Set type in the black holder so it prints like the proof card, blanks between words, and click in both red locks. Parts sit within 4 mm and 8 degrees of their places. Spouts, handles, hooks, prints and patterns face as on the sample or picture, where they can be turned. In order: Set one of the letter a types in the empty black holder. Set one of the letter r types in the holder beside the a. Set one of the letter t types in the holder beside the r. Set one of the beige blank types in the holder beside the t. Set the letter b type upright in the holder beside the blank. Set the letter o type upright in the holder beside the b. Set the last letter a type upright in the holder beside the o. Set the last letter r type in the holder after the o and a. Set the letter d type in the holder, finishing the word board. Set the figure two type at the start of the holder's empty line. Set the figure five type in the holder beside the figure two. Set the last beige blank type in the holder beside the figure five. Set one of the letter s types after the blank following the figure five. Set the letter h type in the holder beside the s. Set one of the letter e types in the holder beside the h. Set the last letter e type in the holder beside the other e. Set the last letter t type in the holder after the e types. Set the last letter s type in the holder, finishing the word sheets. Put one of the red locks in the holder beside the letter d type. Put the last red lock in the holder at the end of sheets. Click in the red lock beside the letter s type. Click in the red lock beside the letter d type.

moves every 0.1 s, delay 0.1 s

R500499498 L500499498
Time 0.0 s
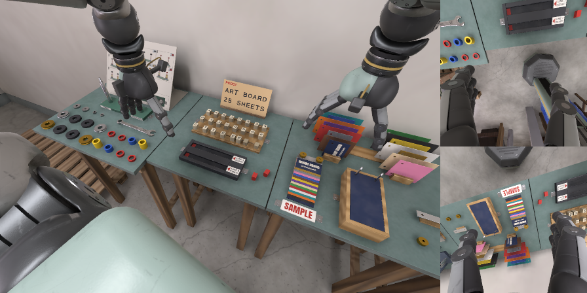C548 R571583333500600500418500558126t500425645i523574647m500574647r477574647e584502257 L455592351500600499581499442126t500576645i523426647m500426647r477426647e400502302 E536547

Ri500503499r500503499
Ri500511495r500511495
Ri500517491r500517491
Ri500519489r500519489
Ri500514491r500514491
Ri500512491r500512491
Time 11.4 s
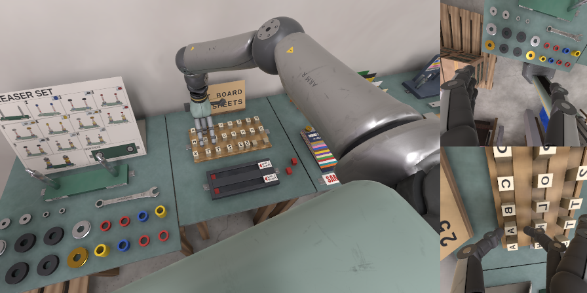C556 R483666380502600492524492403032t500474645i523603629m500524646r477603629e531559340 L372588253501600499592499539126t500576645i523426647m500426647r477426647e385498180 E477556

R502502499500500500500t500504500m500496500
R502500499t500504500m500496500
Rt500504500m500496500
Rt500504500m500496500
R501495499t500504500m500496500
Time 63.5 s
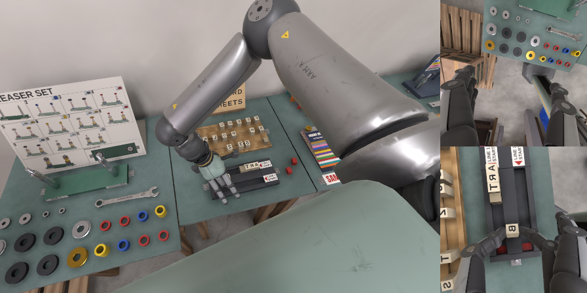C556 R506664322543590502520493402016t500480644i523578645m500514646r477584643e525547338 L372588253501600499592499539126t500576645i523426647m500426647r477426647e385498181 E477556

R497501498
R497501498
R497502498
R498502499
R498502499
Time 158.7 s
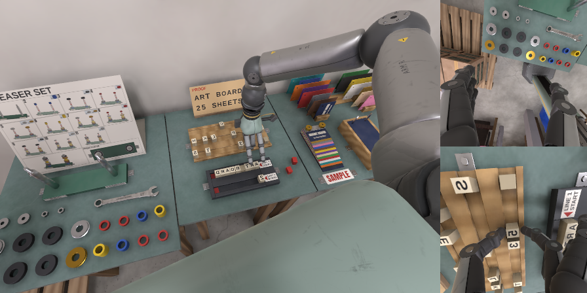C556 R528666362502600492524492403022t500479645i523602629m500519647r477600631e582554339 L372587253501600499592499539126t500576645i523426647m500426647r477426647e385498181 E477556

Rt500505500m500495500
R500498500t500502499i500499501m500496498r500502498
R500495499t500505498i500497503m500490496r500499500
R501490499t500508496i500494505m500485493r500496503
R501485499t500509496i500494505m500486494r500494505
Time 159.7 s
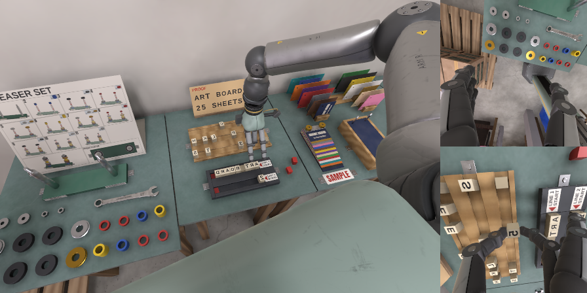C556 R529657356502600492524492403017t500481645i523591638m500516646r477590639e588550337 L372587253501600499592499539126t500576645i523426647m500426647r477426647e385498180 E477556

R507500453i500493504r500497502e516501493
R507500450e514502493
R506501449i500494503e512502495
R505500453
R505501462i500495502
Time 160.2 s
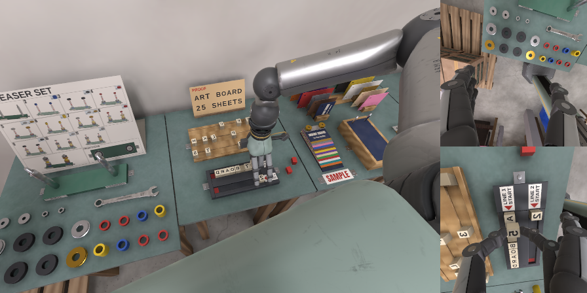C556 R532659331502600493524493403017t500481645i523582643m500516646r477587641e595552334 L372588253501600499592499539126t500576645i523426647m500426647r477426647e385498181 E477556

R504502471
R502500483i500497501
R502500491
hold
hold
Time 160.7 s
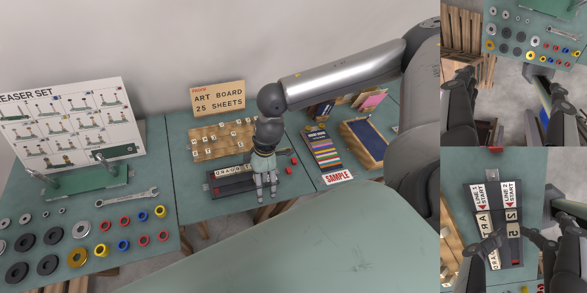C556 R533659322502600492524492403017t500481645i523578645m500516646r477587641e596553333 L372588253501600499592499539126t500576645i523426647m500426647r477426647e385498181 E477556

hold
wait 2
R500504499
R500509500
R501511500
R501511500
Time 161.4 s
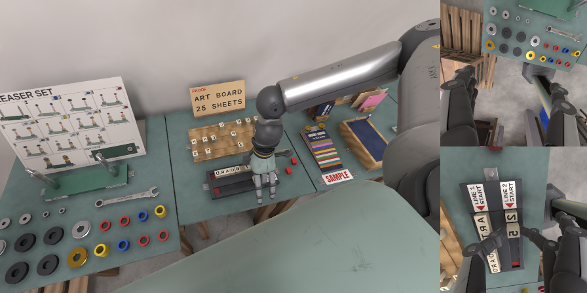C556 R533662322502600492524492403017t500481645i523578645m500516646r477587641e595555333 L372588253501600499592499539126t500576645i523426647m500426647r477426647e385498181 E477556

R501510500
R501508499
R501505499
R502503500
hold
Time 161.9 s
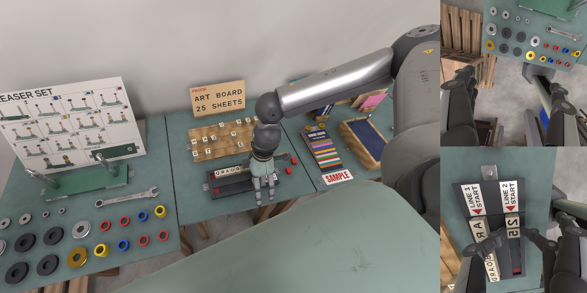C556 R533666322502600492524492403017t500482645i523578645m500516646r477587641e595557334 L372588253501600499592499539126t500576645i523426647m500426647r477426647e385498181 E477556

hold
R501501499
hold
Rt500507498m500489496
Rt500502499m500496499
R502500499t500499500m500501500
hold
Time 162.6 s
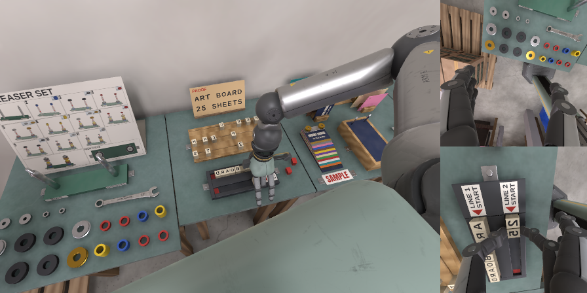C556 R533667322502600492524492403018t500481644i523578645m500517647r477587641e595557333 L372588253501600499592499539126t500576645i523426647m500426647r477426647e385499181 E477556

Rt500499500
Rt500498500m500501500
Rt500496500m500503500
R501497500t500492500i500508496m500508499r500505497
R501494500t500486501i500514493m500510500r500508494
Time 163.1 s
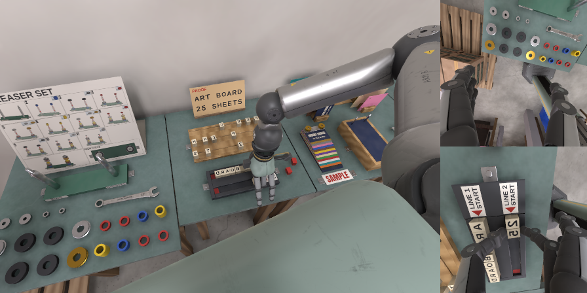C556 R534666322502600492524492403023t500479644i523578645m500519647r477587641e596557333 L372588253501600499592499539126t500576645i523426647m500426647r477426647e385498181 E477556

R500489500t500489501i500518490m500509500r500508494
R501487500t500494500i500516490r500508494
R502488504t500498500i500510492m500503500r500509493
R504491510i500506495r500507494
R508495522e506493498
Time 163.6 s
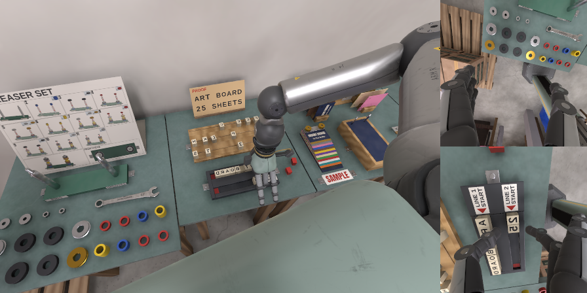C556 R534661324502600492524492403043t500468645i523598633m500529647r477599632e598554332 L372588253501600499592499539126t500576645i523426647m500426647r477426647e385498181 E477556

R511498533e506493497
R514499539i500503497r500503497e505495497
R515500542i500502498
R515500543
R514500543i500503497
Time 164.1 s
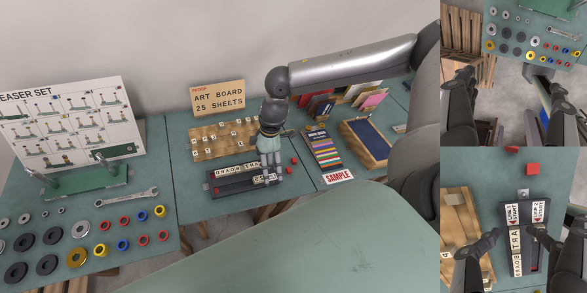C556 R540660344502600492524492403043t500468645i523600631m500530647r477600632e600551331 L372587253501600499592499539126t500576645i523426647m500426647r477426647e385498181 E477556

R514500542
R513500539
R511500531
R508500523
R505500513
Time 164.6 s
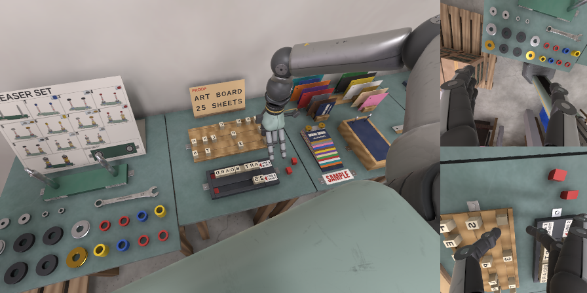C556 R547660364502600492524492403043t500468645i523600631m500530647r477600632e597551332 L372588253501600499592499539126t500576645i523426647m500426647r477426647e385498181 E477556

R503500505
R501500501
hold
hold
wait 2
R501505499t500503500i500502498m500497500r500503497
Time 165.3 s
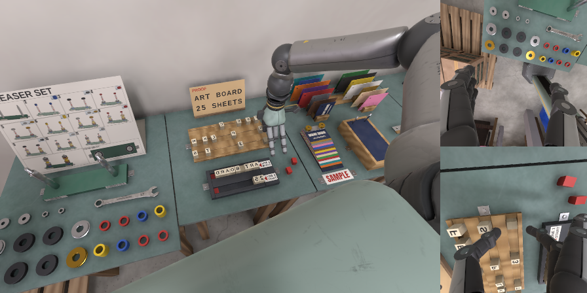C556 R548660367502600492524492403043t500468645i523600631m500530647r477600632e596551333 L372588253501600499592499539126t500576645i523426647m500426647r477426647e385498181 E477556

R500510499500501500500t500505500m500495500
R500513499
R500512500t500505500i500503497m500495500e493502505
R500508500t500505500m500495500r500503497e494501503
R500504499t500505500m500495500
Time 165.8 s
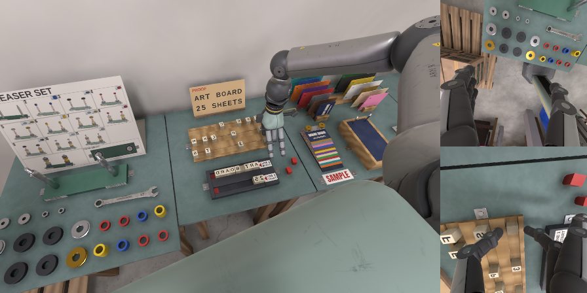C556 R548666367502600492523492403033t500473645i523599632m500524647r477599632e594553334 L372587253501600499592499539126t500576645i523426647m500426647r477426647e385498181 E477556

Rt500505500m500495500
R501500499t500505500m500495500
Rt500505500m500495500
Rt500505500m500495500
Rt500505500m500495500
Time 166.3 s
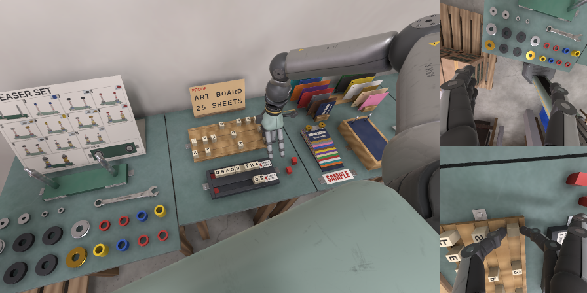C556 R548667367502600492523492403020t500480645i523599632m500517647r477599632e594553334 L372587253501600499592499539126t500576645i523426647m500426647r477426647e385498181 E477556

R500498499t500502499i500503497m500496498
R500495499t500505498i500501499m500490496r500501499
R501490499t500509496i500497502m500485493r500497502
R501485499i500495504m500486494r500495504
R500481498t500510497i500494504m500486495r500494504
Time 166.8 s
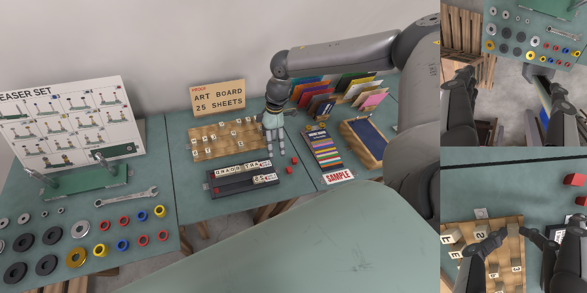C556 R548663367502600492523492403017t500481645i523594636m500516646r477594636e595552333 L372587253501600499592499539126t500576645i523426647m500426647r477426647e385498181 E477556

R498483494i500496503r500496503
R495487488
R491494476
R486498465
R483499457
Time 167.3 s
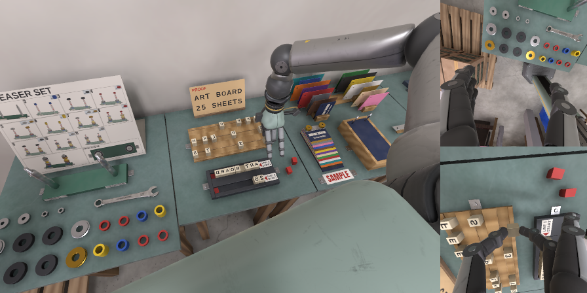C556 R544658358502600492523492403017t500482645i523590640m500516646r477590640e598550331 L372587253501600499592499539126t500576645i523426647m500426647r477426647e385498181 E477556

R481500454i500499500r500499500
R481500453e495500503 Le499499502
R481500454
R482500456
R484501458
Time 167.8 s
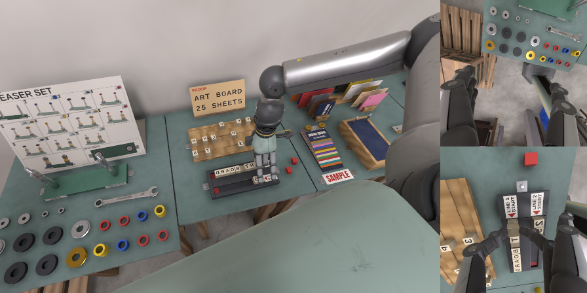C556 R533658333502600493523492403017t500482645i523584643m500516646r477584643e596551333 L372587253501600499592499539126t500576645i523426647m500426647r477426647e385498181 E477556

R487501466
R490501474
R494500485
R497500492
R500499497500499501500
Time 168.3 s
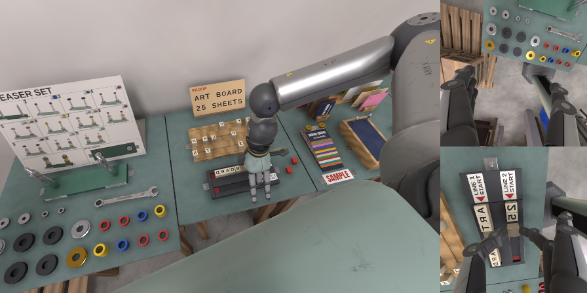C556 R529659321502600492523492403017t500482645i523584643m500516646r477584643e591553335 L372587253501600499592499539126t500576645i523426647m500426647r477426647e385498181 E477556

R501499499
R501499500500500500500
hold
hold
hold
R501504500
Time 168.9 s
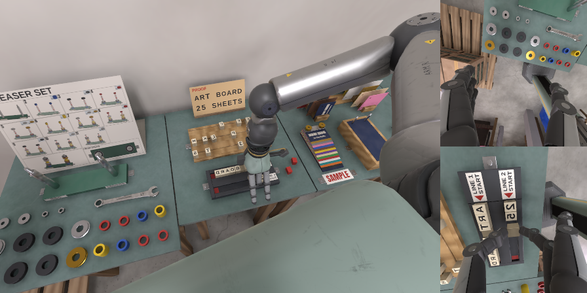C556 R529659321502600492524492403017t500482645i523584643m500516646r477584643e592553335 L372587253501600499592499539126t500576645i523426647m500426647r477426647e385498181 E477556

R501508500
R501510500
R501510500
R501510499
R501508499
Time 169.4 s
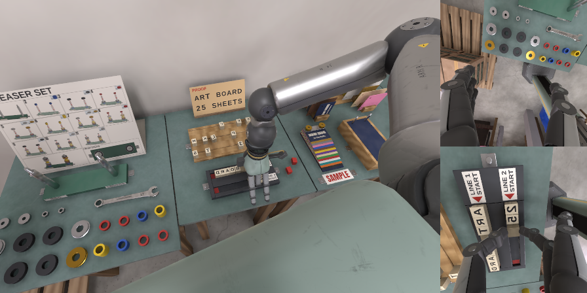C556 R529663321502600492523492403017t500482645i523584643m500516646r477584643e591556336 L372587253501600499592499539126t500576645i523426647m500426647r477426647e385498181 E477556

R502506500e499500501
R503503500
R502501500
hold
hold
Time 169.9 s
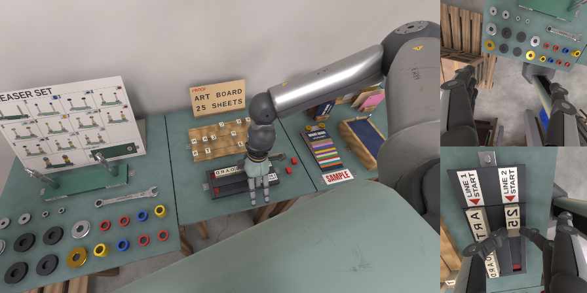C556 R529666322502600492524492403017t500482645i523584643m500516646r477584643e591557336 L372588253501600499592499539126t500576645i523426647m500426647r477426647e385498181 E477556

R502501499t500505499i500503498m500493498r500503498
Rt500499500i500501500m500499500r500501500
Rm500501500
hold
Rt500498500m500500499
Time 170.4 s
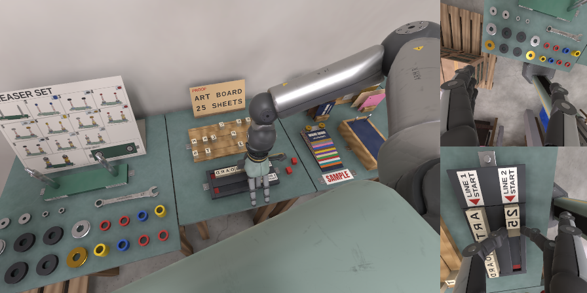C556 R529666322502600492524492403020t500481645i523584643m500519647r477584643e591557336 L372588253501600499592499539126t500576645i523426647m500426647r477426647e385498181 E477556

R502500500m500500499
R502497500t500493500i500504497m500504499r500504497
R502494499t500489501i500511493m500509500r500511493
R501490499t500487500m500511500
R499487500t500491500i500511492r500511492
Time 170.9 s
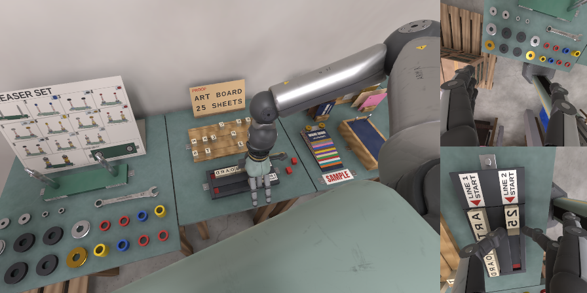C556 R530664321502600492523492403035t500473645i523592638m500526646r477592638e592555335 L372588253501600499592499539126t500576645i523426647m500426647r477426647e385498181 E477556

R495487502t500495500i500509493r500509493
R490491505500499500500i500508494r500508494
R479496511
R468498517500498500500r500503497
R462499520500498500500i500502498
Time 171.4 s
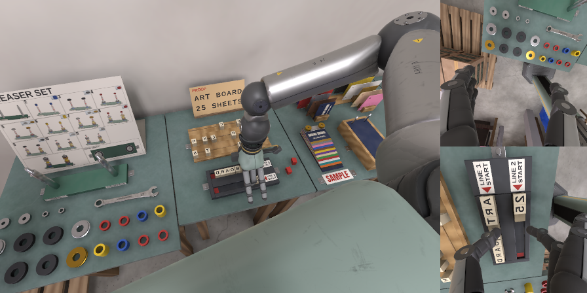C556 R520660327502600492525492404044t500468645i523601631m500530646r477601631e583554339 L372588253501600499592499539126t500576645i523426647m500426647r477426647e385498181 E477556

R460500521500498500500e459498513
R459500521500498500500r500504497e457498510
R459499522501498500500i500503497e457499508
R459499522501498500500r500503497
R458500522501497501500r500501499
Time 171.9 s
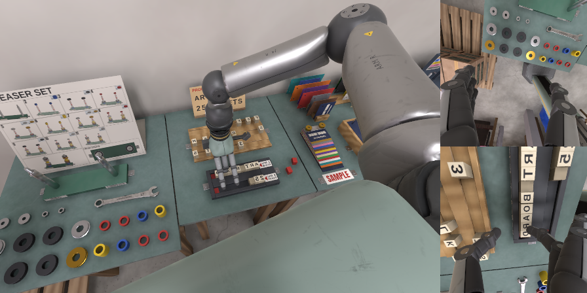C556 R498660338503600492529492405044t500468645i523601631m500530646r477603629e560553343 L372588253501600499592499539126t500576645i523426647m500426647r477426647e385498181 E477556

R460501522
R464500520500498500500
R470499516
R478499511
R488500507501499501500
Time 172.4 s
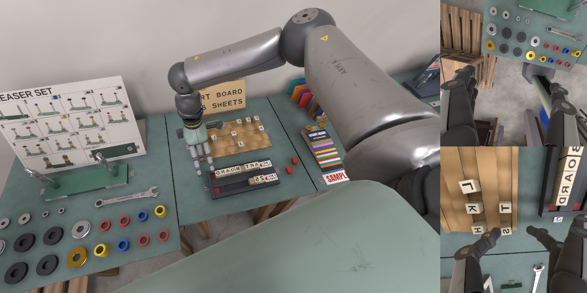C556 R479660348503600492532491406044t500468645i523601631m500530646r477603629e542554342 L372588253501600499592499539126t500576645i523426647m500426647r477426647e386498181 E477556

R495500503
R500499501
R501499500
hold
hold
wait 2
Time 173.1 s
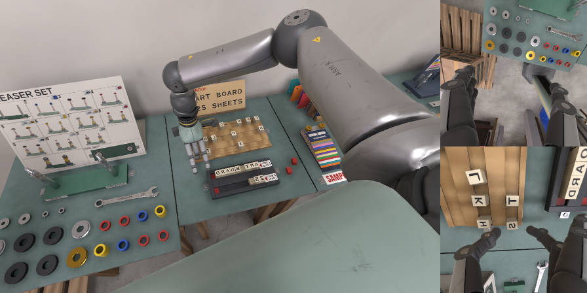C556 R478660349503600493533492406044t500468645i523601631m500530646r477603629e540555342 L372588253501600499592499539126t500576645i523426647m500426647r477426647e385498181 E477556

hold
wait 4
R502505499t500504500i500502498m500497500
R502510499500501500500t500505500m500496500
R501512499t500505500m500496500
R501511500t500505500m500496500
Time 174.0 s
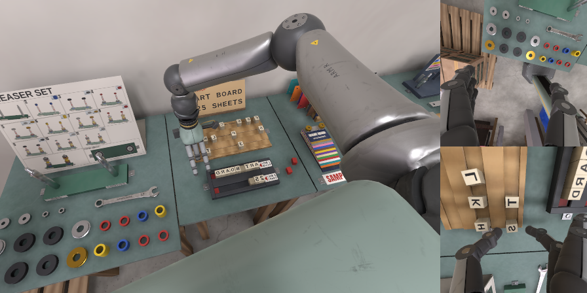C556 R478664349503600493532492406037t500472645i523600632m500527646r477603629e540557342 L372588253501600499592499539126t500576645i523426647m500426647r477426647e385498181 E477556

R501508500t500505500m500496500
R501504500t500505500m500496500
R501502499t500505500m500496500
Rt500505500m500496500
Rt500505500m500496500
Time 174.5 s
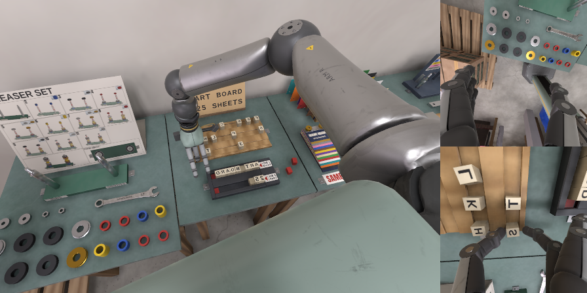C556 R478667349503600493532492406026t500478645i523600632m500522646r477603629e539559342 L372588253501600499592499539126t500576645i523426647m500426647r477426647e385498181 E477556

R502499500t500505500m500496500
Rt500505500m500496500
R502498499t500499500m500496500
R501495499t500502499m500497499r500499501
R501490499t500506498i500501499m500492497r500496503
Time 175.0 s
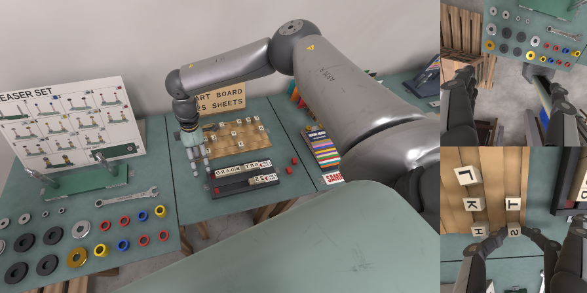C556 R478666349503600493532492406020t500481645i523600632m500518647r477603629e540558342 L372588253501600499592499539126t500576645i523426647m500426647r477426647e385498181 E477556

R501485499t500510496i500497502m500488495r500494505
R502482499t500511496i500494505m500487495r500494505
R506483496500501500500i500494505r500494505
R513487492i500495503r500494505e513490502 Le500500503
R525493485500501500500i500496502r500493505e523492503
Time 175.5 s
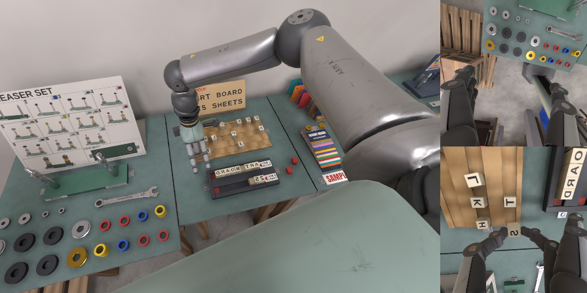C556 R480658348503600493531492405017t500483644i523592638m500517646r477595636e544553343 L372588253501600499592499539126t500576645i523426647m500426647r477426647e386498181 E477556

R536498477500502500500i500497502r500493504
R543499472i500494504r500493504
R547500470499502500500i500493504r500493504
R548500470499503500500i500496502r500493504
R547500470i500498501r500493504
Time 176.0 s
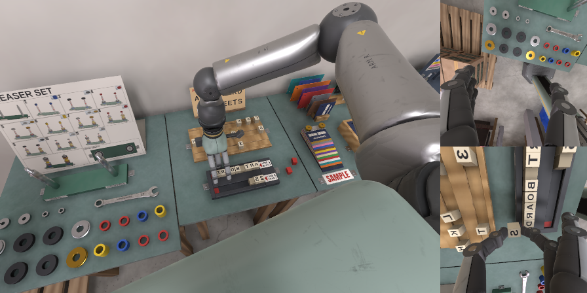C556 R502658334502600493527492404017t500483644i523584643m500517646r477585642e566553343 L372588253501600499592499539126t500576645i523426647m500426647r477426647e385498181 E477556

R545500471500502500500i500497501r500494503e541499492
R542501472500502500500e539499492
R535500477500502500500
R527500483i500497501r500498501
R516501490499501499500
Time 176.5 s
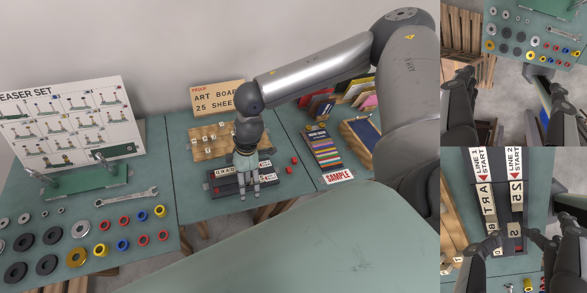C556 R522658321501600493524493403017t500483644i523580644m500517646r477579645e585553338 L372587253501600499592499539126t500576645i523426647m500426647r477426647e385498181 E477556

R508501495
hold
hold
hold
hold
hold
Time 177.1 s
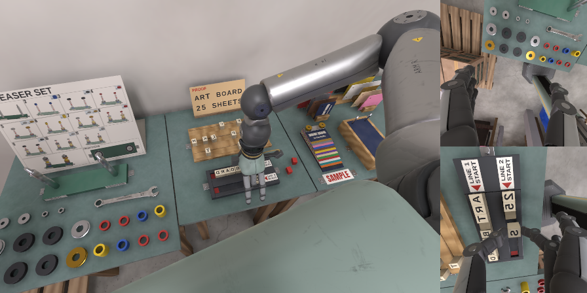C556 R524658320502600492523492403017t500483644i523579645m500517646r477578645e587553338 L372587253501600499592499539126t500576645i523426647m500426647r477426647e385498181 E477556

hold
hold
hold
R500499499
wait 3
R500505500500499501500
R500509501500498501500
R501511501
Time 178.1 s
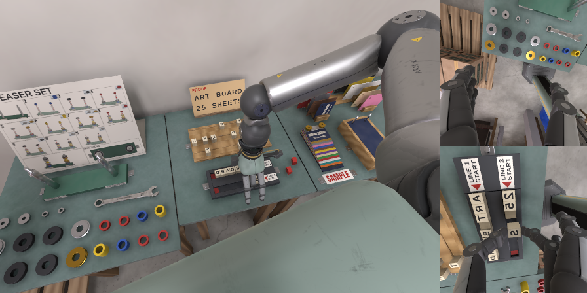C556 R524659320502600492524492403017t500483644i523579645m500517646r477578645e587554338 L372587253501600499592499539126t500576645i523426647m500426647r477426647e385498181 E477556

R501511501
R501510500
R500508499
R501506499
R502503500
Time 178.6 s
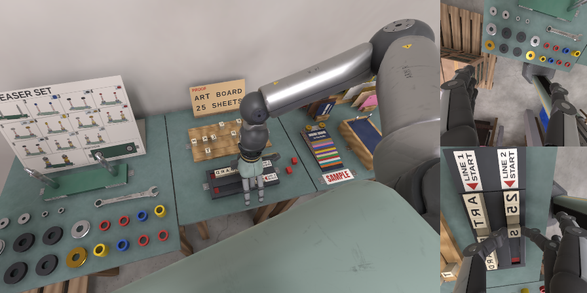C556 R524665320502600492525492404017t500483644i523579645m500517646r477578645e585557338 L372587253501600499592499539126t500576645i523426647m500426647r477426647e385498181 E477556

R502501500
hold
hold
R502500499t500505499m500493498
Rt500499500m500499500
R502500499m500501500
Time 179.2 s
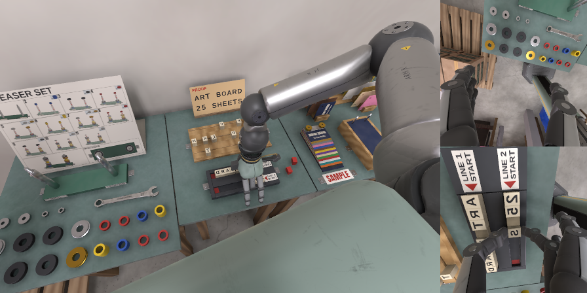C556 R524665320502600492525492404018t500483644i523579645m500518646r477578645e586557338 L372587253501600499592499539126t500576645i523426647m500426647r477426647e385498181 E477556

Rt500499500
Rt500499500m500501500
Rt500498500
R501497500t500494500i500502499m500505500r500502499
R501493500t500487500i500512494m500509500r500513493
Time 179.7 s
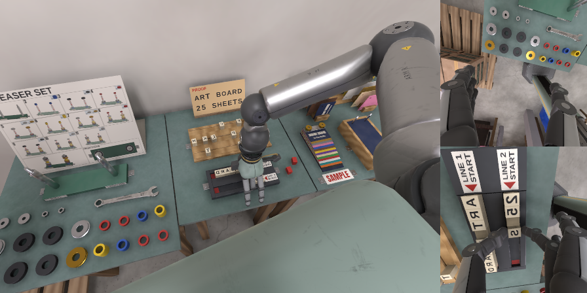C556 R525665320502600492525492404022t500480644i523579644m500520646r477578645e586557338 L372587253501600499592499539126t500576645i523426647m500426647r477426647e385498181 E477556

R501489499t500487500i500514492m500510500r500516491
R500487500t500491500i500514492m500507500r500515491
R496489503i500513491r500512491
R490491509i500511492r500510492e488492505
R480495518i500507494r500508494e478493509
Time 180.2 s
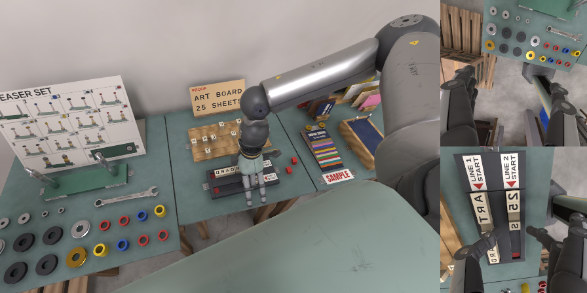C556 R522660322502600492525492404043t500469645i523599633m500530646r477597633e585554338 L372587253501600499592499539126t500576645i523426647m500426647r477426647e385498181 E477556

R470498526500499500500
R464500531r500502498
R462500533i500503497
R461500534501500500500r500502498
R461499534r500503498
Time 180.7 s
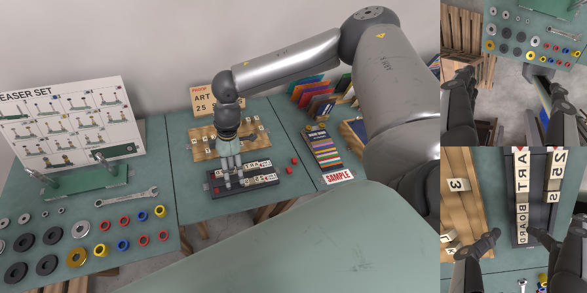C556 R503660339502600492526492404044t500468645i523599632m500530646r477600632e567553343 L372588253501600499592499539126t500576645i523426647m500426647r477426647e385498181 E477556

R461499535e456498504
R462500534
R462500534501499500500
R466501531500499500500
R471499526
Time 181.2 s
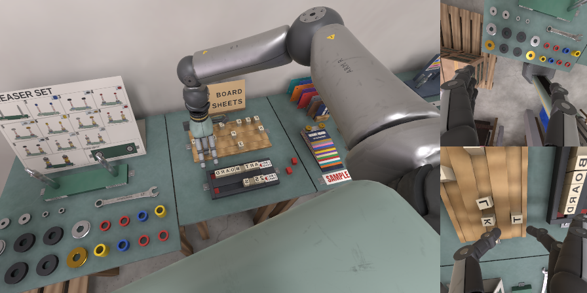C556 R482660358503600492527491404044t500468645i523600632m500530646r477602629e543555343 L372588253501600499592499539126t500576645i523426647m500426647r477426647e385498181 E477556

R480499519
R488499512
R496500505
R500500501
hold
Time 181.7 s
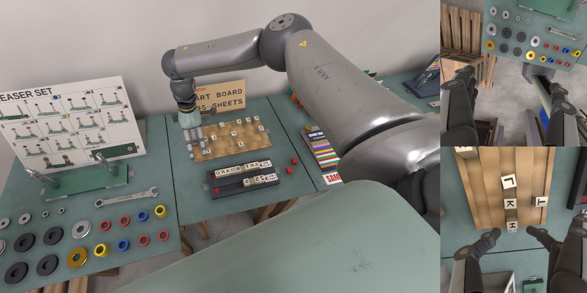C556 R475660364502600492527492404044t500468645i523600632m500530646r477603629e534556341 L372588253501600499592499539126t500576645i523426647m500426647r477426647e386498181 E477556

hold
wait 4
R502499499
hold
hold
hold
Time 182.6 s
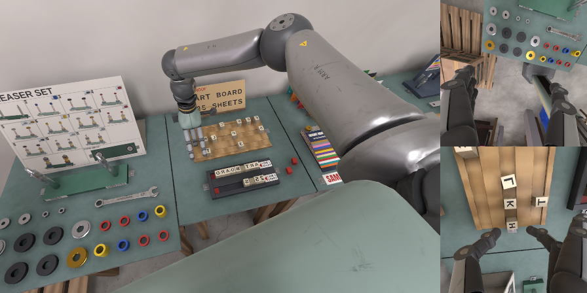C556 R475660363502600492527492404044t500468645i523600632m500530646r477603629e534556341 L372588253501600499592499539126t500576645i523426647m500426647r477426647e385498181 E477556

R502504500t500503500i500503497m500497500
R502510500t500504500m500495500
R502513499t500504500
R501511499t500504500m500495500
R501508500t500504500m500496500
R501505499t500504500m500496500
